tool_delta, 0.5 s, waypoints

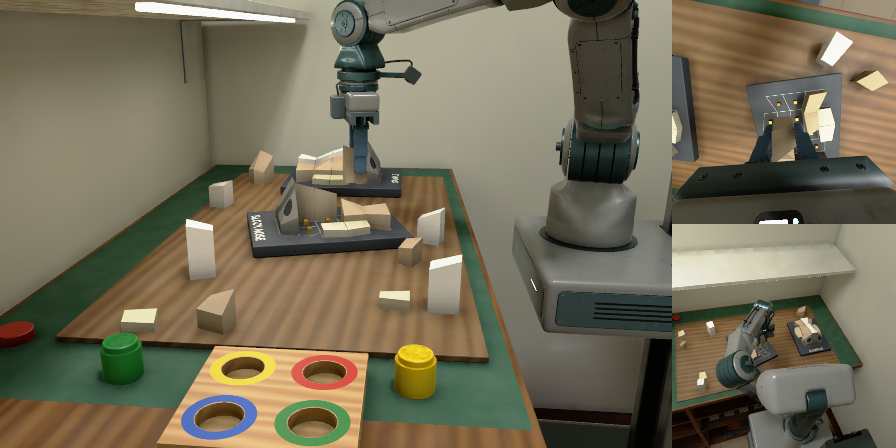R 36 211 1014, 0 100 1, 14 1 -99, 29. Base. Camera 334, 0 30 95, 100 0 0

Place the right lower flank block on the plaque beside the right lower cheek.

R449553507499500494472
